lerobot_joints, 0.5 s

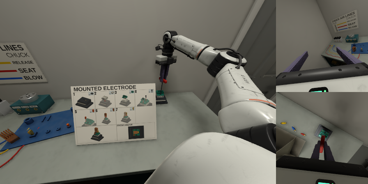R joints 115 68 -102 61 -87 105 8, 455 -582 1081, 0 0 -100, -28 -96 0, 15. L joints 9 74 60 129 -110 94 7, 399 490 1341, 94 21 -26, 11 -93 -34, 128. Torso joints 386. Base. Head -42 34. Camera 136 -59 1374, 62 -55 -56, -67 -74 0
{"right_j1.pos": 115.5, "right_j2.pos": 68.2, "right_j3.pos": -102.3, "right_j4.pos": 60.6, "right_j5.pos": -87.3, "right_j6.pos": 104.8, "right_j7.pos": 8.1, "right_grip.pos": 12, "left_j1.pos": 8.7, "left_j2.pos": 73.6, "left_j3.pos": 59.6, "left_j4.pos": 129.1, "left_j5.pos": -110.5, "left_j6.pos": 93.8, "left_j7.pos": 6.9, "left_grip.pos": 100, "t1.pos": 386.0, "forward.pos": 0.0, "left.pos": 0.0, "turn_left.pos": 0.0, "pan.pos": -41.9, "tilt.pos": 33.9}

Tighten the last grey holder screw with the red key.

{"right_j1.pos": 116.2, "right_j2.pos": 68.9, "right_j3.pos": -103.0, "right_j4.pos": 62.2, "right_j5.pos": -87.5, "right_j6.pos": 104.1, "right_j7.pos": 71.8, "right_grip.pos": 0, "left_j1.pos": 8.7, "left_j2.pos": 73.6, "left_j3.pos": 59.6, "left_j4.pos": 129.1, "left_j5.pos": -110.5, "left_j6.pos": 93.9, "left_j7.pos": 6.9, "left_grip.pos": 100, "t1.pos": 386.0, "forward.pos": 0.0, "left.pos": 0.0, "turn_left.pos": 0.0, "pan.pos": -41.8, "tilt.pos": 34.0}
